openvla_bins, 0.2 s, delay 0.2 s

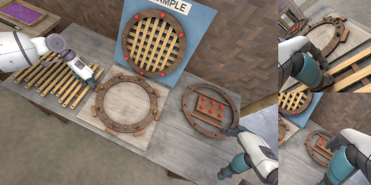R 279 196 457, -14 47 87, 37 -79 48, 119, tips 21 -14 152, 30 130 154, 6 130 155. L -281 -44 773, -6 50 86, -91 -39 16, 5, tips 28 -40 154, 30 -81 155, 7 -50 80. Base. Camera 729, 13 -47 -87

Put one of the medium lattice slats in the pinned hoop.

128 128 128 128 128 128 255 128 128 128 128 128 128 128 128 128 127 129 129 128 128 128 10 128 128 128 128 128 128 128 128 128 128 128 128
